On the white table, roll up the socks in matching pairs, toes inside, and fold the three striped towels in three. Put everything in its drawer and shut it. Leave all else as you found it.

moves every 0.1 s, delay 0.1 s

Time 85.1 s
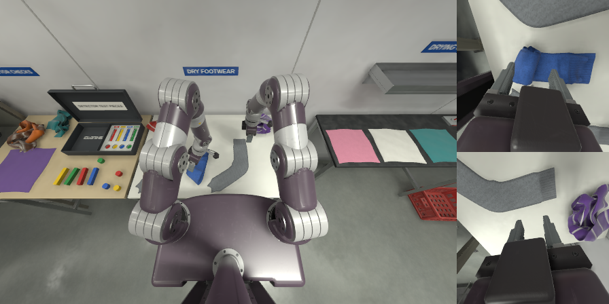C560 R524675376500600500505500600042e531565332 L447690342469595492533519592079e463567332 E500560

Re499501501 L497503492513500495506e493498493
L497504491513500495500
L498506491512500495500
L499504494508500497500
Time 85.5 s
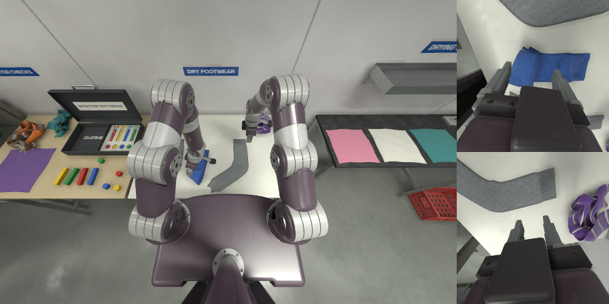C560 R524676376500600500505500600042e531565332 L446692339476596510534499594085e460568327 E500560

hold
hold
hold
L497502496503502503493
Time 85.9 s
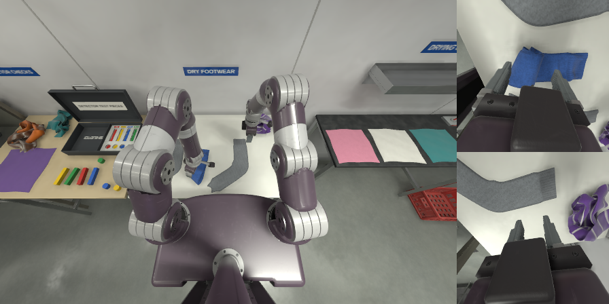C560 R524676376500600500505500600042e531565332 L446693338477596515534494594085e459568326 E500560

L494504493506505506486
L494504492507507507500
L495505493507507507494
L496506494507507507500
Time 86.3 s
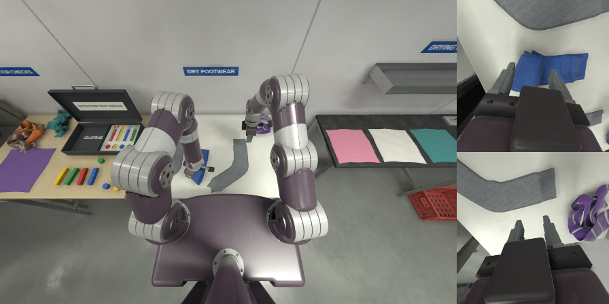C560 R524675376500600500505500600042e531565332 L444694336471593524541489590065e462573324 E500560

L497507496507507507497
L498508496
L500509495502501501497
L500509496502500499500
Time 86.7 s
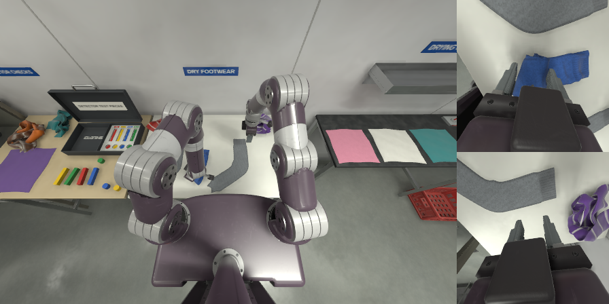C560 R524676376500600500505500600042e531565332 L443698335467588533549486586059e466579323 E500560

L500510496502500499497
L499512497
L500512498501500499500
L500507498
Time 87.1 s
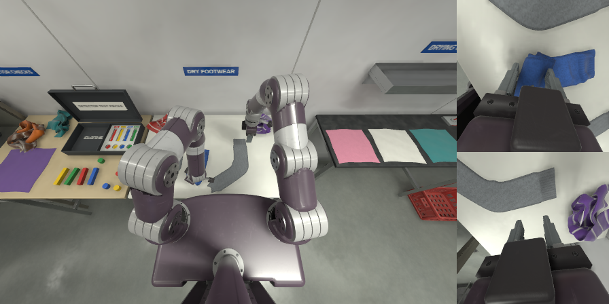C560 R524676376500600500505500600042e531565332 L443703334467588535548484586056e466585325 E500560

L500502498
hold
hold
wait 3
L500501500501500499492
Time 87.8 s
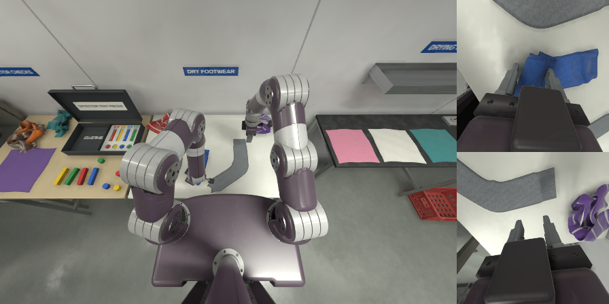C560 R524676376500600500505500600042e531565332 L443704334468588536548483586056e466585324 E500560

L501501502502500499485
L502501504503500499500
L502501502503500498490
L502500502503501498500
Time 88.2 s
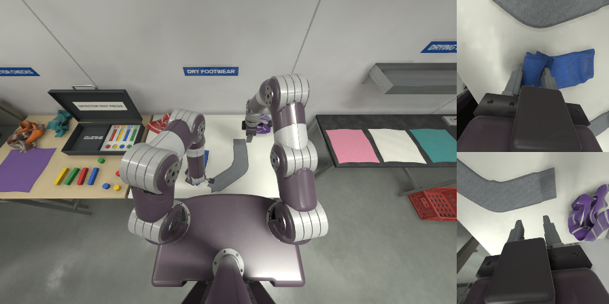C560 R524676376500600500505500600042e531565332 L443704335469587539548479585032e465586324 E500560

L500500502503500499490
L500500501504500498500
L500501500505500497490
L500500501505500497490
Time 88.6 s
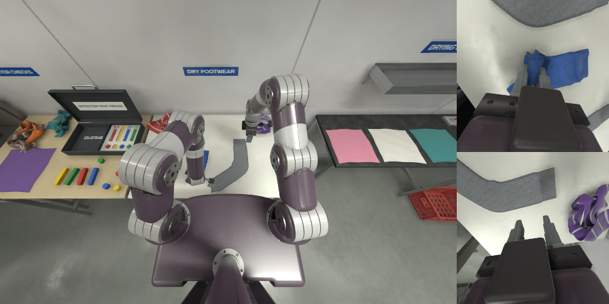C560 R524676376500600500505500600042e531565332 L444703336472586544548473584017e464587323 E500560

L500500501506500497492
L500500501506500496492
L501500501506500496493
L501500501504500498493
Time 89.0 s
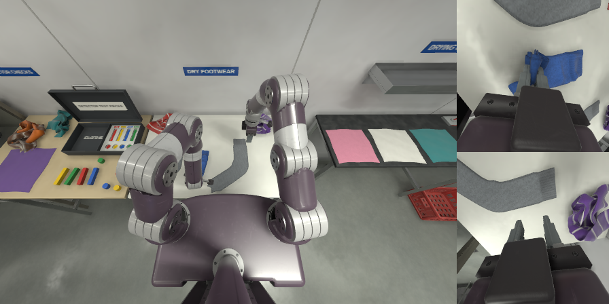C560 R524676376500600500505500600042e531565332 L444703336476583550546464581014e462589323 E500560

L500500500502500499493
hold
hold
L501495497494498504500
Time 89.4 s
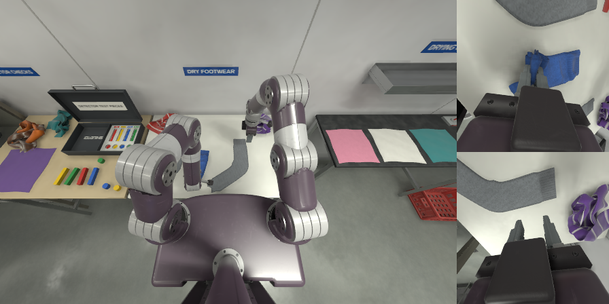C560 R524676376500600500505500600042e531565332 L444703336478582553545461580014e462590323 E500560

L502490494489497507500
L503489494486495507500
L503490495486495507500
L503491497487495506500
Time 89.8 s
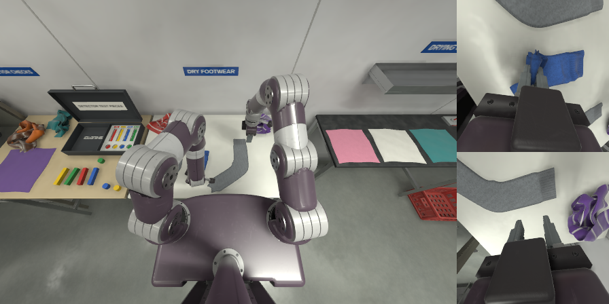C560 R524676376500600500505500600042e531565332 L445700334468587538543477587013e468581322 E500560

L502493497487495506500
L502494498487494505500
L502494498487494505500
L502495499488495505500
